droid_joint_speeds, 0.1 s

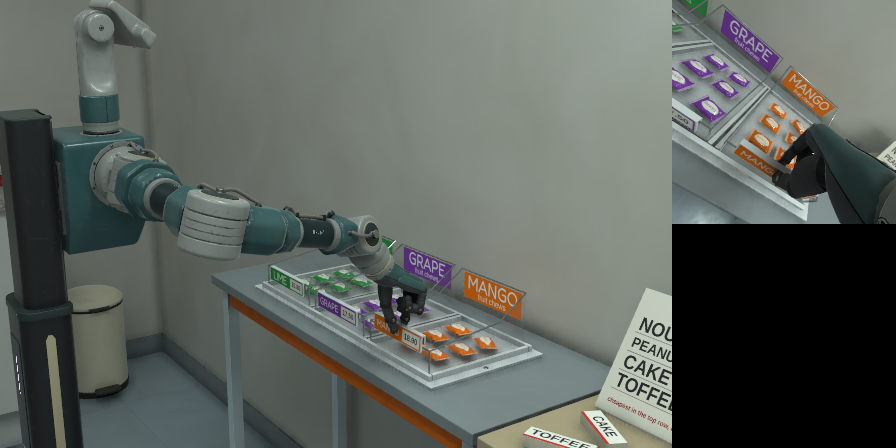R joints 76 94 -91 111 69 -40 25, 464 -420 75, 2 0 -100, 100 2 2, 0, tips 15 35 125, 16 56 126, 7 44 68, -10 41 61, -21 40 55. Torso joints 661. Base. Camera -481 -1747 713, 50 82 -26, 85 -52 -1

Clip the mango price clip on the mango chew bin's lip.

[-0.07, -0.03, -0.06, -0.04, -0.09, 0.12, 0.07, 1.00, 0.000, 0.000, 0.000, 0.000, 0.000, 0.000, 0.000, 0.000, 0.000, 0.000, 0.000, 0.000, 0.000, 0.000, 0.000, 0.000, 0.000, 0.000, 0.00]
